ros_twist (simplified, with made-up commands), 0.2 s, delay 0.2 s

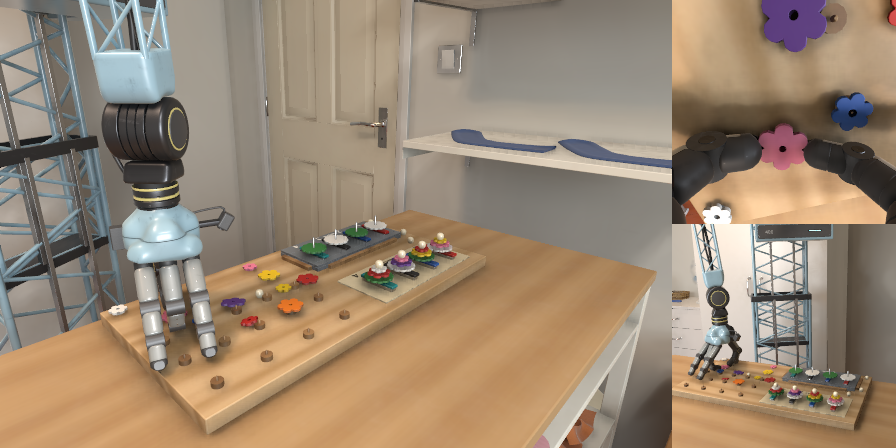R 484 -267 26, 0 0 -100, 68 -73 0, 30, tips 0 -29 158, 30 125 157, 0 25 160, -30 124 157. Camera 895 -757 373, -28 90 -32, 95 30 -1

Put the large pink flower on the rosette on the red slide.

twist: {linear: {x: -0.001, y: 0.004, z: 0.016}, angular: {x: 0.00, y: 0.00, z: 0.00}}
gripper: {position: 0.014}
thumb: {thumb_x: 0.000, thumb_y: 0.007, thumb_z: 0.002}
index: {index_x: 0.000, index_y: -0.023, index_z: 0.017}
middle: {middle_x: 0.000, middle_y: -0.008, middle_z: 0.002}
ring: {ring_x: 0.000, ring_y: -0.020, ring_z: 0.015}
